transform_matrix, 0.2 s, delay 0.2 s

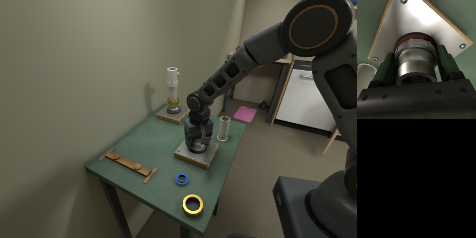R 446 -222 56, 1 0 -100, 88 48 1, 66. Camera 404 302 513, 18 -81 -55, -98 -21 -1
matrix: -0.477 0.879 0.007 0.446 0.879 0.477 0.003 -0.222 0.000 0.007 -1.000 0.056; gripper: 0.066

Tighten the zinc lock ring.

matrix: 0.393 0.920 -0.006 0.445 0.920 -0.393 -0.002 -0.222 -0.004 -0.004 -1.000 0.056; gripper: 0.062
